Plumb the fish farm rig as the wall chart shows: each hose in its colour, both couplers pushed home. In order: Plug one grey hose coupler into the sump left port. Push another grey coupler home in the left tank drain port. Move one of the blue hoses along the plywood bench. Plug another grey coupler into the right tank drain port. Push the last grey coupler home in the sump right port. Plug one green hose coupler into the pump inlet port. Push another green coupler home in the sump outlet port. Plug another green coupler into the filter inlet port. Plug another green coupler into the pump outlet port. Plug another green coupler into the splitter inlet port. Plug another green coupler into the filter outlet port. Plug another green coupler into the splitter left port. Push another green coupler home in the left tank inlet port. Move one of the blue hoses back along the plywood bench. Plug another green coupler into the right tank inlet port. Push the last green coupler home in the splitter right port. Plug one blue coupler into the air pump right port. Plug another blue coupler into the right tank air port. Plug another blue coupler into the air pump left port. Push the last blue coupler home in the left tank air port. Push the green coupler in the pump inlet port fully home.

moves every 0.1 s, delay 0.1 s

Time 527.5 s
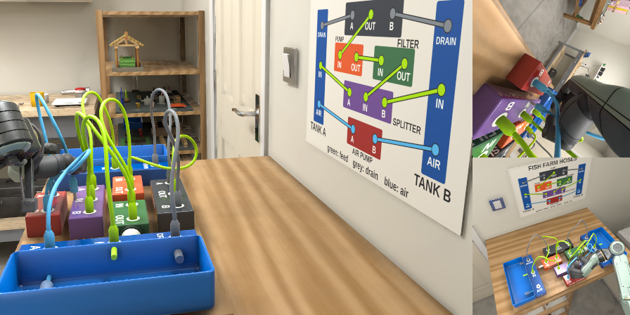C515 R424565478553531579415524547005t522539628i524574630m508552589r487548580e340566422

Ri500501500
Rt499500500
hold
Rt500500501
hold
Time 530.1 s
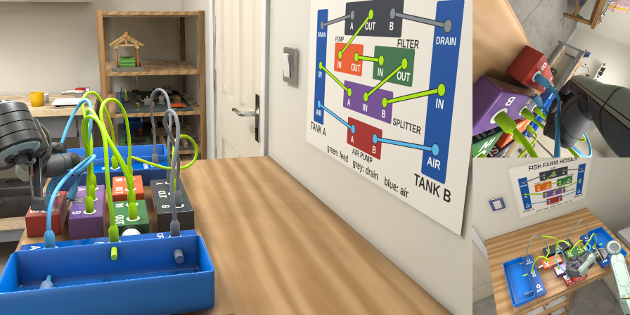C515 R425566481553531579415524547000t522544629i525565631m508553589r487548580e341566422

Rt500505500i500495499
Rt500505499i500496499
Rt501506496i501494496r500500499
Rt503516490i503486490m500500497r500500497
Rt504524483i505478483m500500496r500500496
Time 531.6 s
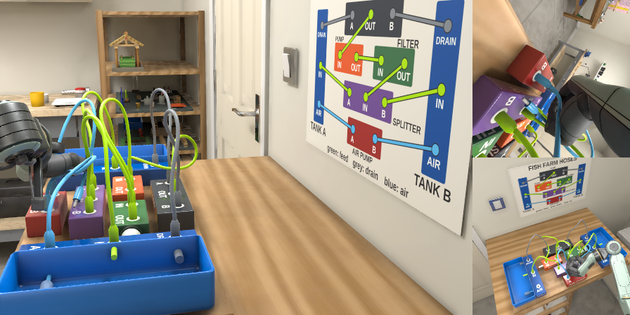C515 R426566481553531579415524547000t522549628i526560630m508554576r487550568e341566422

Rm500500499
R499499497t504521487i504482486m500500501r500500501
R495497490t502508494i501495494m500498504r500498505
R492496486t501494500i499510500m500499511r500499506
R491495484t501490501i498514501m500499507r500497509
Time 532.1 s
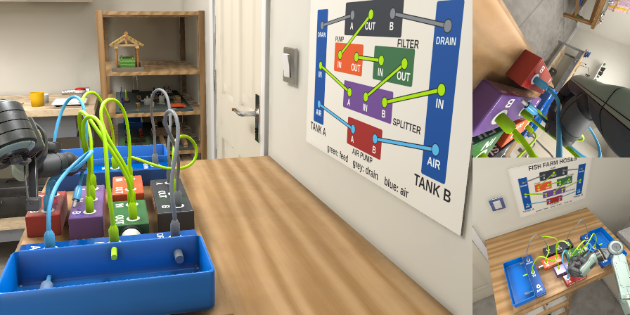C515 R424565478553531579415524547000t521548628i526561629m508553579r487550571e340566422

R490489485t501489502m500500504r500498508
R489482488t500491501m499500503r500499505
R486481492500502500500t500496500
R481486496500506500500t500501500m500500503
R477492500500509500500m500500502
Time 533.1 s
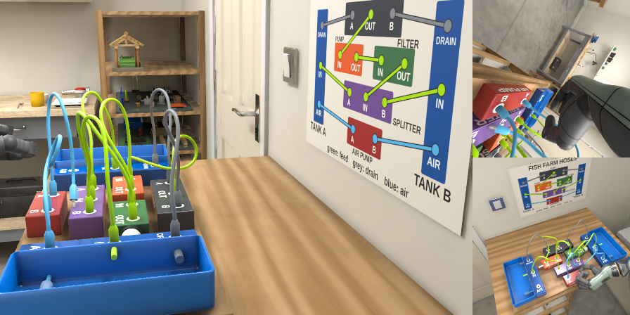C515 R406556471569531566427525564006t522538629i524574631m508552589r487548580e315569422

R500500500
hold
hold
R506499499499500500500
R515499497496500500500
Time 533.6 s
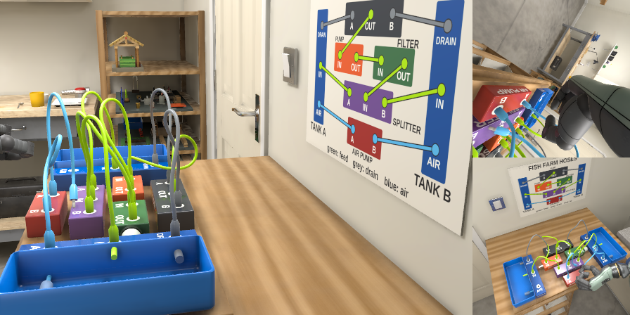C515 R407556471569531566427525564006t522538629i524574631m508552589r487548580e316569422

R523500495494501501500
R528501494493501501500
R525505494493501501500
R518511496495501500500
R513514497497500500500
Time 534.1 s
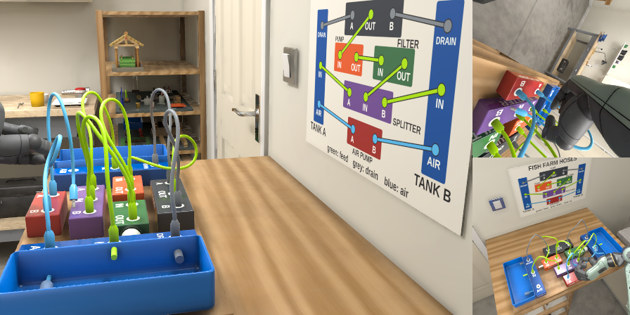C515 R419559468569539561428532561006t522538629i524574631m508552589r487548580e330568421

R510514497498500500500
R507510498498501500500
R504504499499501500500
hold
hold
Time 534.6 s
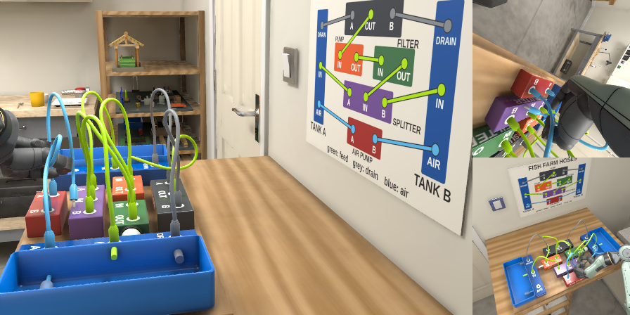C515 R423563467569541560428533561006t522538629i524574631m508552589r487548580e331568421

hold
R501501501497500499500
R502502503494500499500
R502503504493500499500
R502503504493501499500
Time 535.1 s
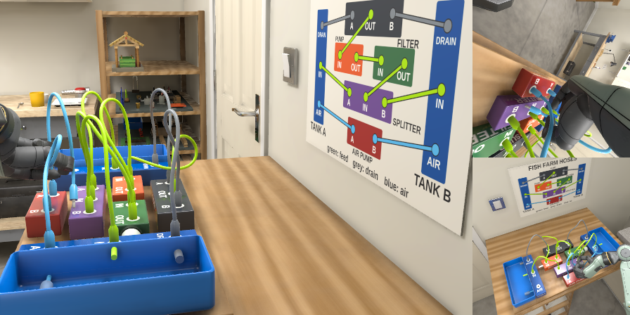C515 R424564468570544557429538558006t522538629i524574631m508552589r487548580e333568422

R503503504494501499500
R505503505495500499500
R507504507
R508504507499500500500
R505502505
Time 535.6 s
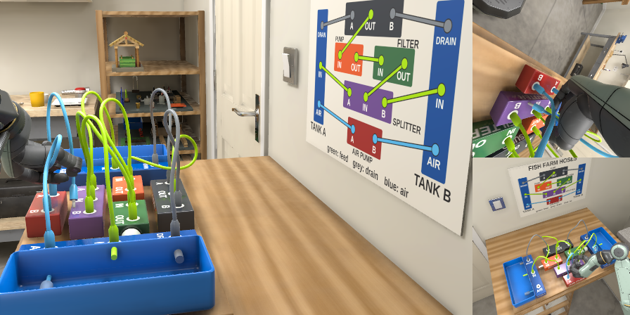C515 R427566471571547553429544556006t522538629i524574631m508552589r487548580e335567423

hold
hold
hold
Ri500498500
Rt500504500i501495500
hold
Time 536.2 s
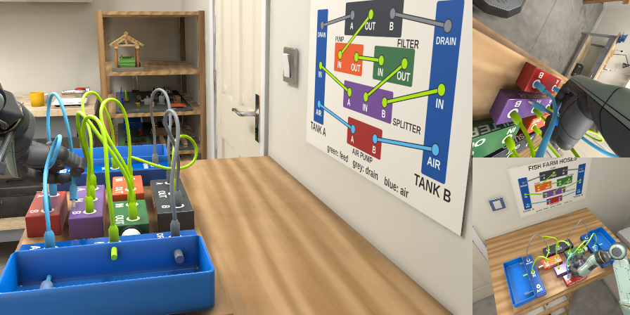C515 R427566472571547553430544556006t522538629i524574631m508552589r487548580e336567423

Rt500504500i501495500
Rt500503500i500495500
Rt500503500i500495500
Rt500504500i500495500
Rt500505499i501495499
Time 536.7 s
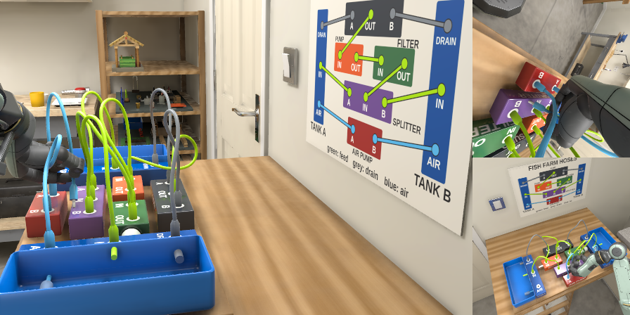C515 R427566472571547553430544556000t522544629i525566631m508552589r487548580e336567423

Rt500505499i501494498
Rt501505497i501495497
Rt502514492i503486491m500500497r500501497
Rt504523485i505478484m500500496r500500496
Rt504525484i505477483m500500496
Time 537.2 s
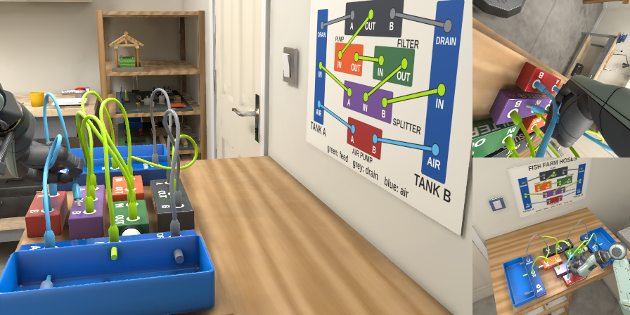C515 R427566472571547553429544556000t522545629i525564631m508552587r487549578e336567423

Rt504525484m500500496r500500497
Rm500500496r500500497
Rm500500496r500500497
Rm500500496r500501497
R500499500m500500496r500501497
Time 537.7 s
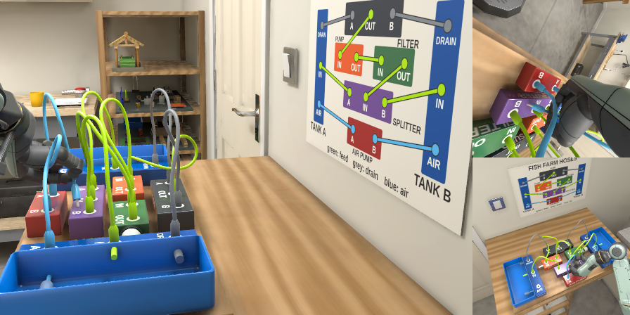C515 R427566472571547553430544556000t522546629i525563631m508552581r487549573e336567423

R500495499503501501500r500501497
R499490499507502502500m500501498r500501497
R499488499508503503500
R499488499508504503500m500501499r500501498
R499490499508504502500r500501499
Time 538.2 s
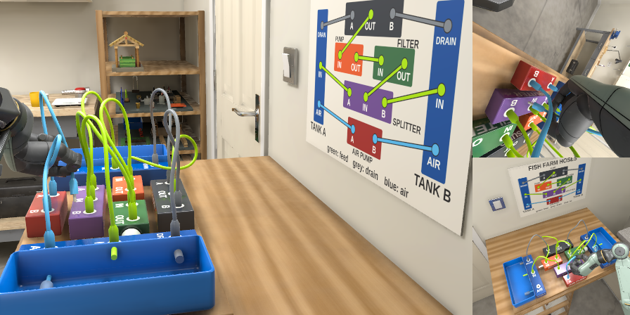C515 R427562472571544554430536562000t522546629i525563630m508553577r487550568e335567423

R498493500508504502500
R498495501509504502500
R499497501509504502500
R499498500508503503500
R499497500508503503500
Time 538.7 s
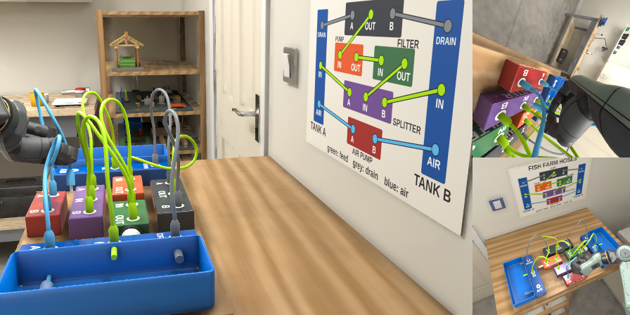C515 R426558472574539555434521572000t522546629i525563630m508554576r487551568e331568422

R499497501509504502500
R498498501509504502500
R498497500508504502500
R498497500508504502500
R498497501509504502500
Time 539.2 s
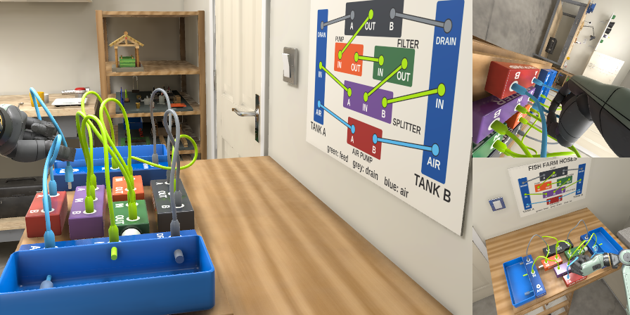C515 R425556472576534556439506579000t522546629i525563630m508554576r487551568e324569422

R499497501508504502500
R499498500507504502500
R499498500507503502500
hold
hold
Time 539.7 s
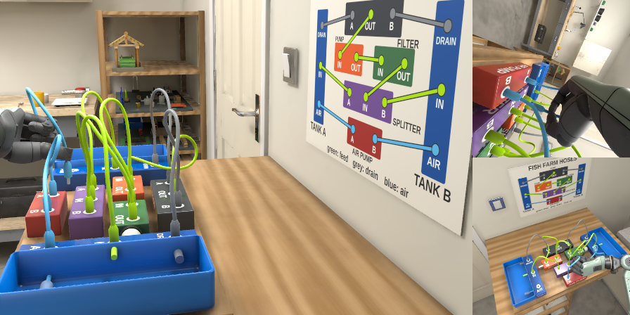C515 R425555472578529555444492583000t522546629i525563630m508554576r487551568e320569422

hold
hold
B499500500
B491500500
B478500500
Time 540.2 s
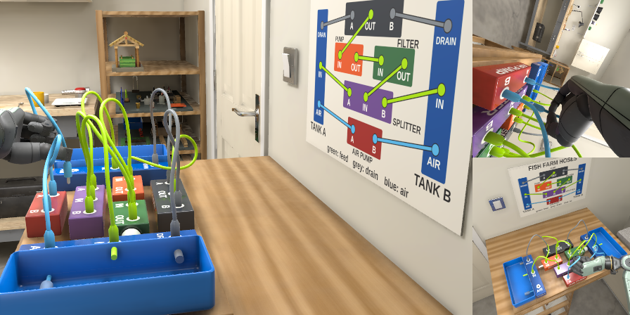C515 R425555472578529555444492583000t522546629i525563630m508554576r487551568e318569422

B466500500
B460500500
B460500500
B468500500
B482500500
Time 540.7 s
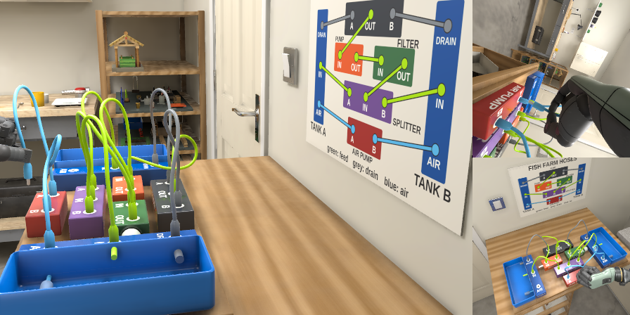C515 R405554467578529555444492583000t522546629i525563630m508554576r487551568e299569417

hold
R504502501500500501500
hold
hold
hold
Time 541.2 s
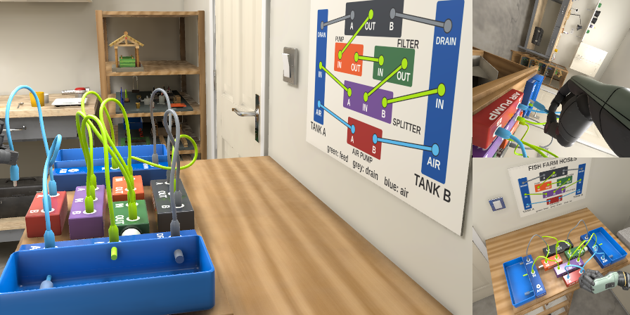C515 R404555467578529555445492583000t522546629i525563630m508554576r487551568e298569417

hold
Ri505477484
hold
hold
R499499505499503502500i505477483
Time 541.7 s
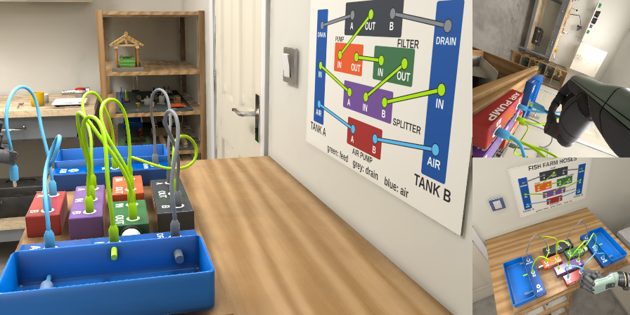C515 R403555467578529555445492583000t522546629i525563631m508554576r487551568e298569417

R498500510498506504500
R497501515497509506500
R497501518496511508500
R496500518496512508500
R496500518496512508500t504526483
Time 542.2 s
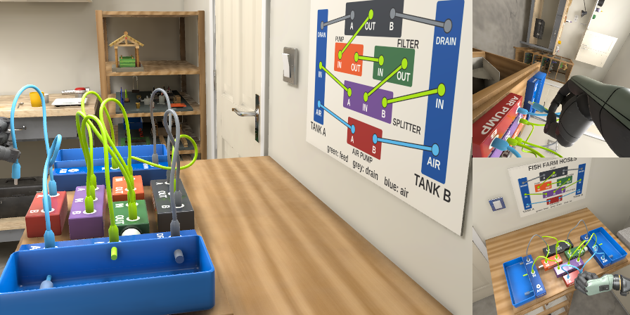C515 R402556474582541541459492591000t522546629i525563631m508554576r487551568e293569417

R497500519497513506500
R498501519498514504500
R498501519499514502500
R498501518500514500500
R498501517501514499500
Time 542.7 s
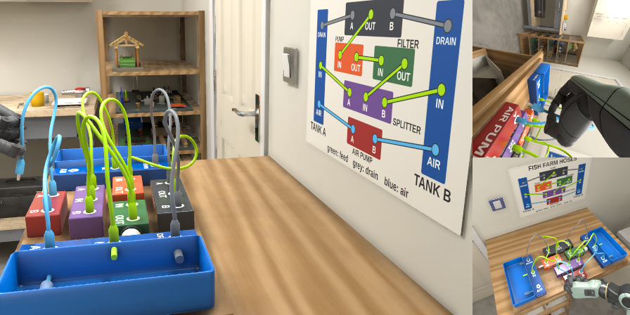C515 R401557483585550516485494599000t522546630i525563631m508554576r487551568e291569415

R498501516501514499500
R499502517500513499500
R500502518500513498500
R501501518500513497500
R502501519499513497500
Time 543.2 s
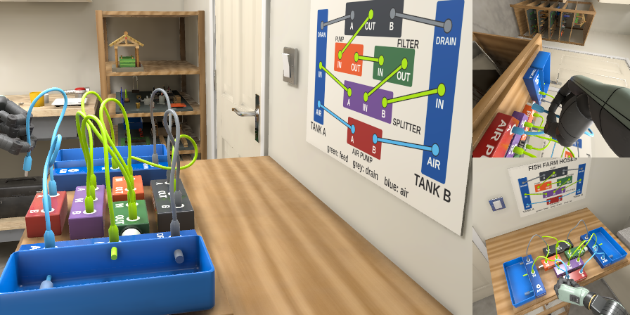C515 R401558491588547493512493599000t522546630i525563631m508554576r487551568e293569416

R504501520499513496500
R505501521499513495500i505477483
R506501523498514495500
R506501525498515495500
R506501525498516494500
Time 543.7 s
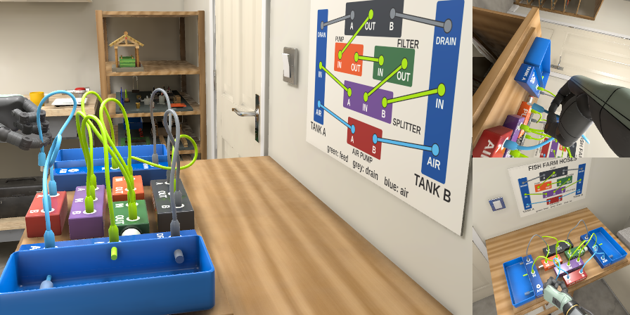C515 R404558502586540468537494593000t521546630i525563631m508554576r487551568e302568428

R506501524498515494500
R507500525498514496500
R508500525498513497500
R509500525498512497500t505526482
R507502522499510498500
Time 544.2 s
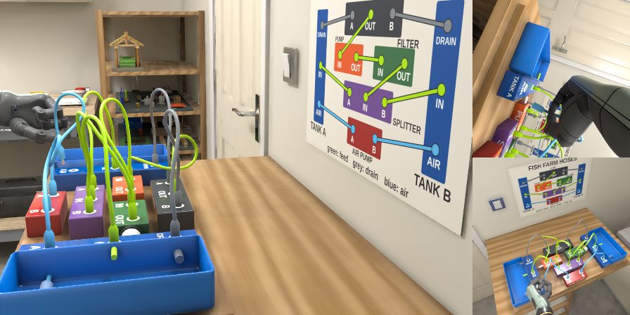C515 R408558515577530444561492579000t521546630i525563631m508554576r487551568e311562451

R505504516499507499500
R503504509499504499500
R501502503
hold
R500500500
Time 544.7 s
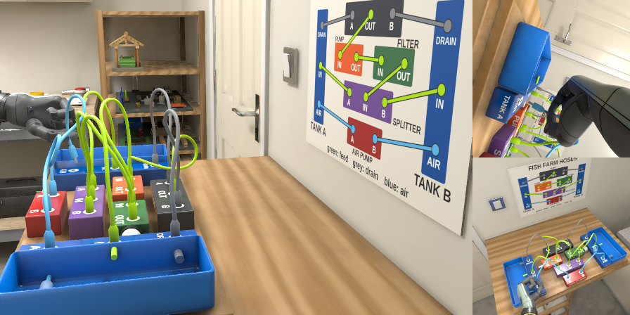C515 R409559521571528436568492572000t521546630i525562631m508554576r487551568e314559458

hold
R500500500500500501500
R500501500499499503500
R501501501498499504500
R501501501498499504500
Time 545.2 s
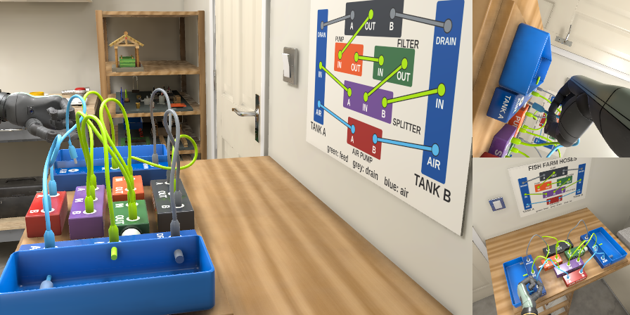C515 R409560521571529436568495573000t521546630i525562631m508554576r487551568e314558458

R501501501498498504500
R501502501498498504500
R501501500498499504500
R501501500497499504500
R501502501497498504500
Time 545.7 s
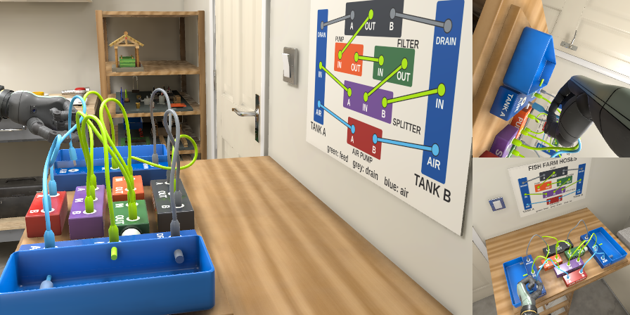C515 R410560521570532437566503575000t521546630i525562631m508554576r487551568e315558459

R501502501498498504500
R501501500498499504500
R501501500498499504500
R501501501498499504500
hold
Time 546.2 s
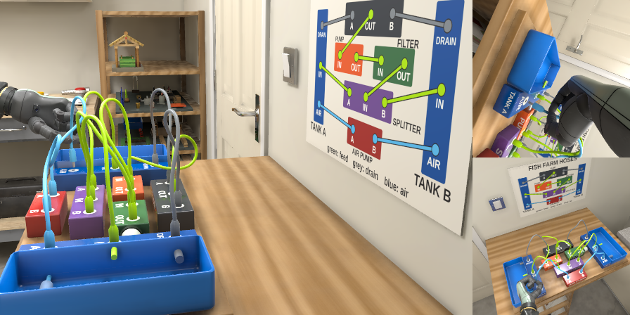C515 R411562522570535437563511577000t522546630i525562631m508554576r487551568e316557460

R500500500
hold
hold
hold
R500502500
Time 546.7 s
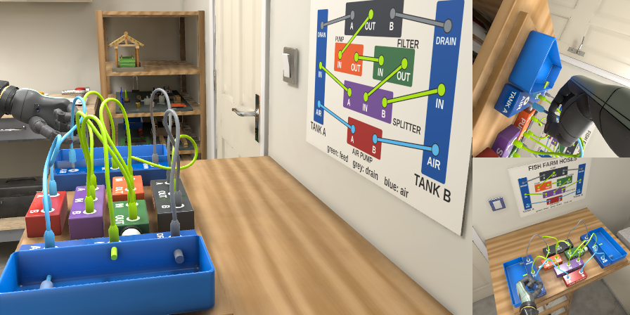C515 R411562522569535437563513577000t522546630i525562631m508554576r487551568e317557460

R500505500499499501500
R500506500
R500507500500500500500
R500509500
R500510500
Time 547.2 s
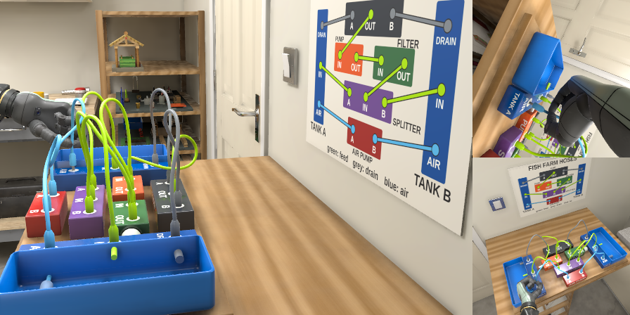C515 R411565522570535437562513577000t522546630i525562631m508554576r487551568e316557459

R500512500
R500513500
R500515500
R500516499
R500513499
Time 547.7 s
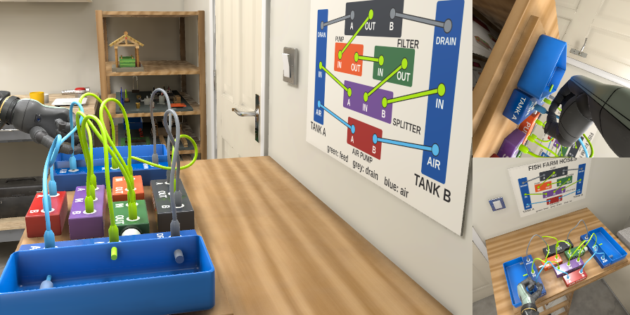C515 R410568522570535438563513577000t521546630i525562631m508554576r487551568e316557459

R500509499
R500503499
R501498499
R501499500
R500501500
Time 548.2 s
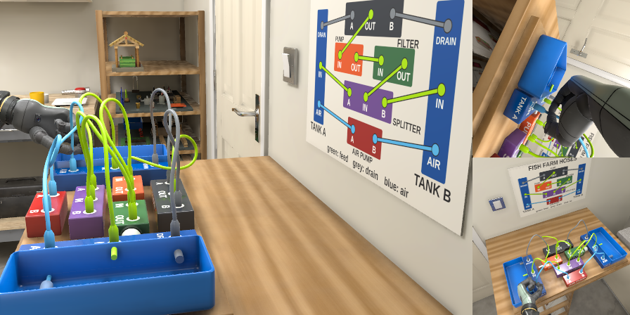C515 R411567522570535438562513577000t521546630i525562631m508554576r487551568e316558459

hold
hold
hold
Rt503517488i503486489m500500502r500499502
R500501500t502501496i500503497m500500505r500497507
Rt501488499i498516500m500497509r500497509
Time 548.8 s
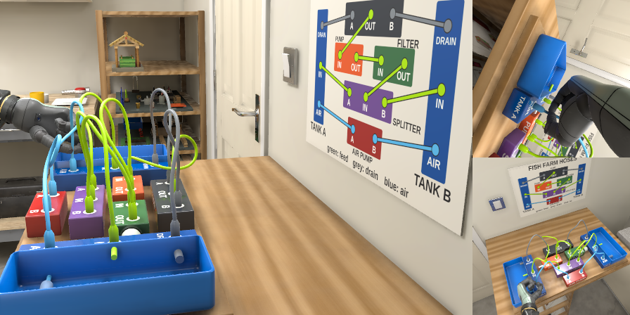C515 R411567522570535437562513577000t522546629i525563630m508553577r487550569e316557459

Rt500486500i497518500m500499510r500499507
Rt500486501i498514501m500500507r500500506
Rt500495500i499504500m500501504r500500503
Rt501500500
Rt500502500
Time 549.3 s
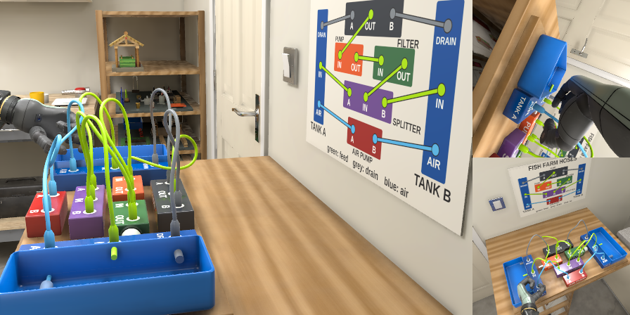C515 R411567522570535437562513577016t523532629i523581630m508552589r487548579e316558459

hold
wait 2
R499499500
R497499502
R495499504
R492497507
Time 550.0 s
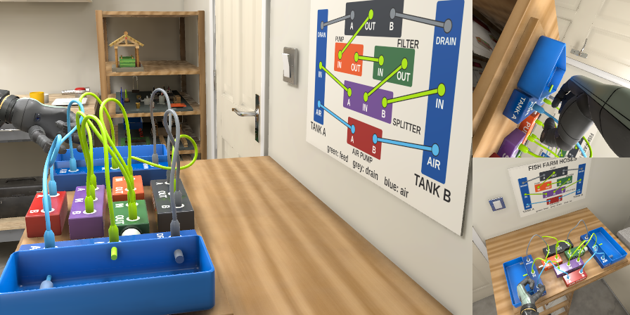C515 R409567523570535438562513577015t522532629i523581630m508552589r487548579e316557460

R490494510501500501500
R490488510503500504500
R494481509506500508500
R506468504510501513500
R518456498512501517500
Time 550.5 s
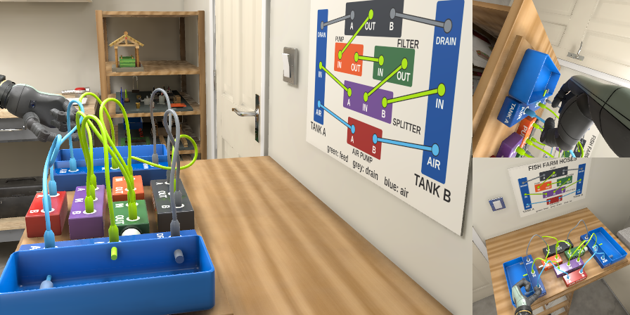C515 R405561528566545440561514578015t522532629i523581630m508552589r487548579e316555463

R526452493513500517500
R530454489514500516500
R533457485514500516500
R536461481513499515500
R540469475513498515500
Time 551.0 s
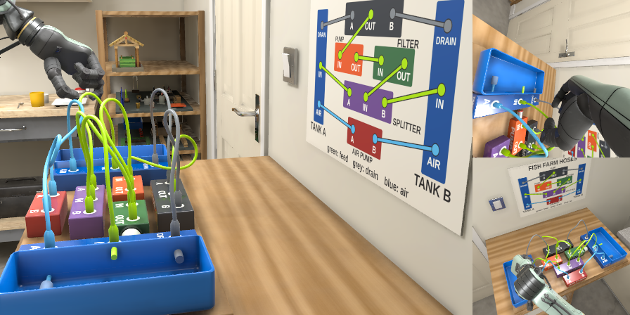C515 R422535522545579458556511582015t522532629i523581630m508552589r487548579e341541471

R542478470514498515500
R544487466516498515500
R542494466516497515500
R530504474514497514500
R517514485512498511500
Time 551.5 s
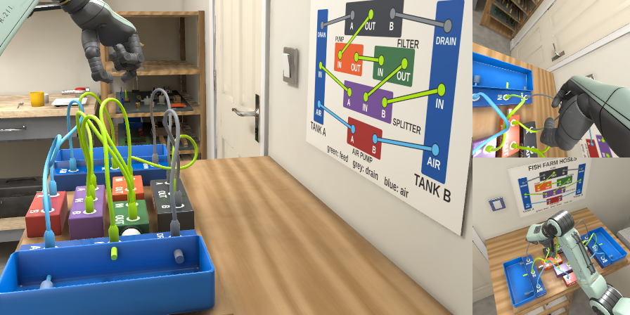C515 R442529507524595482550504587015t522532629i523581630m508552589r487548579e362532459

R507528494507499506500
R502539499
R500544500
R500543500
R500539499
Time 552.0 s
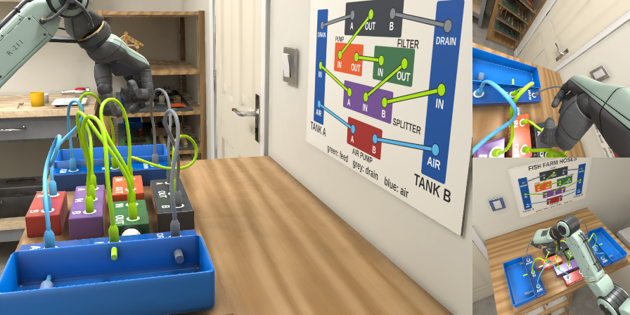C515 R444550505516598490548501588015t522532629i523581630m508552589r487548579e360539450

R500534499
R499528500
R499521500
R500510500
R500503500
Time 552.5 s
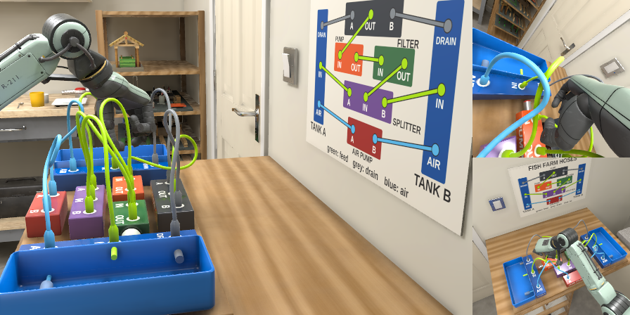C515 R444564505516598490548501588015t522532629i523581630m508552589r487548579e355544447

hold
hold
R500506500i500499500
R499514500t500501500
R499517500501501500500t501509497i502491497m500500498r500501498
R499516500t500502500i500498500m500500501r500500501
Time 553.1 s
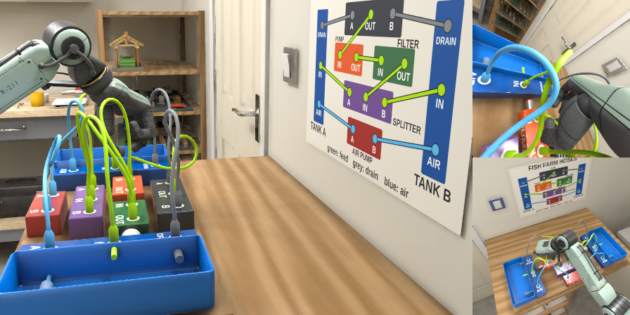C515 R444568505516598490548500588013t522533628i523580630m508552589r487548579e354545446

R499515499t501506498i501495498m500500499r500500499
R500512500t499497502i499503502m500500501r500500501
R500509500
R500509500
R499508500t500498500m500501502
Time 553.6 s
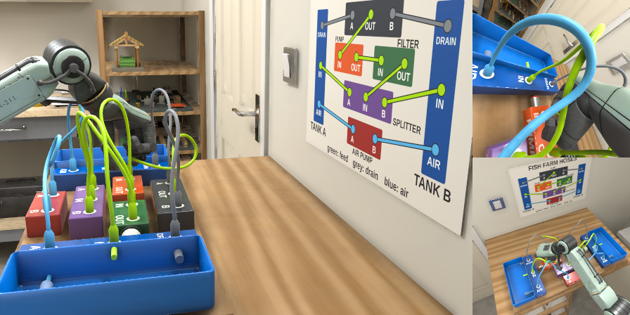C515 R444574505517598491549499587010t522536629i523578630m508552588r487549579e352547445

Rm500501503
Rm500501504
Rm500501505
hold
hold
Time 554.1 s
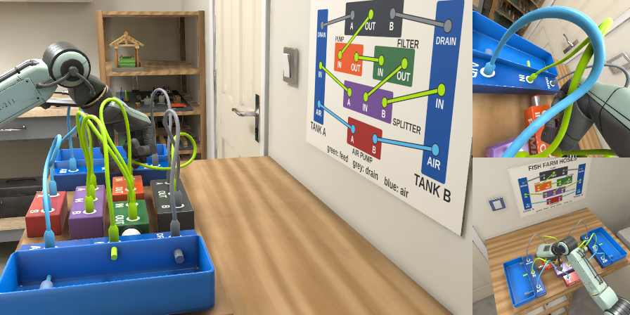C515 R444575505517598491549499587011t522534629i523578631m508552588r487549580e352547445

Rt500502500i500498500m499501503
Rt500505500i501495500m500500502
hold
Ri500495500m500500502
Ri500495500
Rt500501500i500495500
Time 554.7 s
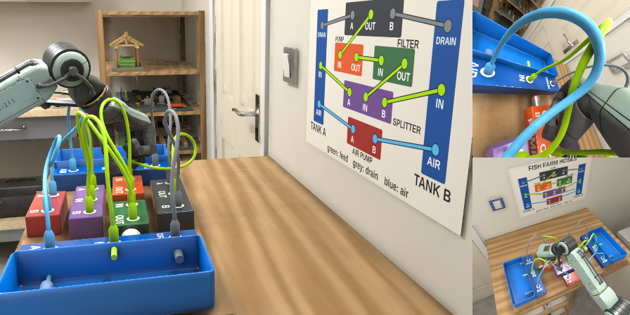C515 R444575505517598491549499587003t522539629i524572631m508552588r487549580e352547445

Rt500502500i500498500m500501502
Rt500503500i500500499
Rt500504500
Rt500504500
Rt500504500
Rt501503498i501496498
Rm500500501r500500498
